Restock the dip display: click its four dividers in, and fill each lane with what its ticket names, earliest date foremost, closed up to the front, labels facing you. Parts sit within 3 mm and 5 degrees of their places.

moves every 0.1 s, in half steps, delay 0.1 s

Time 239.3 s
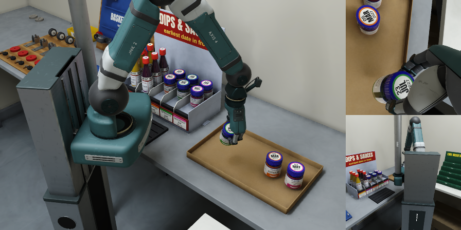C536 R541694506484580558512560421047t515516624i524578626m506579626e487567486

R428472597492516507500
R427476600491514505500
R429480599490512503500
R429484599489510502500
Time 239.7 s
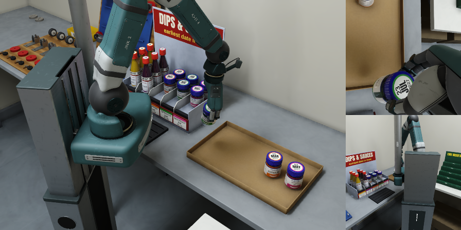C536 R526688528488582556499556417047t515516624i524578626m506579626e476563493

R430488601491510501500
R430492601490510499500
R430494601489512497500
R433498597489512497500
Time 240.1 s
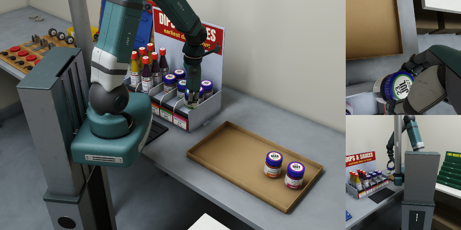C536 R510686550492586550492549413047t515516624i524578626m506579626e470564501

R438504591491514496500
R445508583492514495500
R458514565492512495500
R471516545495508496500
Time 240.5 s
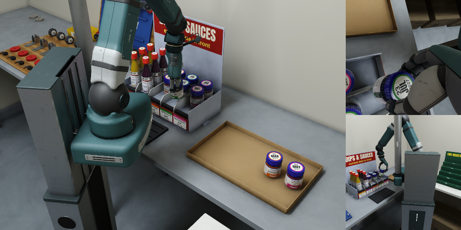C536 R496686570500590543484543411047t515516624i524578626m506579626e467568513

R487512522499504498500
hold
R503498498
hold
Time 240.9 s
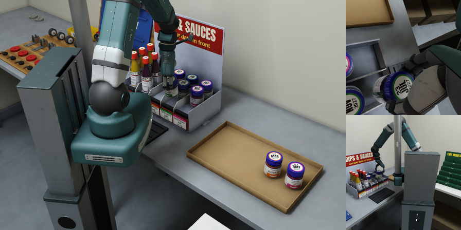C536 R492689576503591541481541411047t515516624i524578626m506579626e466570519

hold
hold
R507516503498500501500
R511534507497500502500
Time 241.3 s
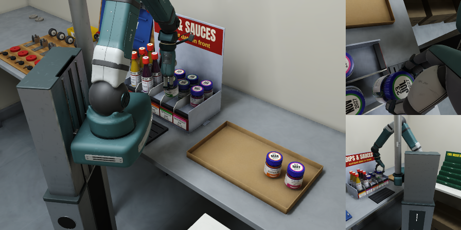C536 R492689576503591541481541411047t515516624i524578626m506579626e466570519

R513540511497500502500
R511534510498500501500
R505532504498500501500
R502530499
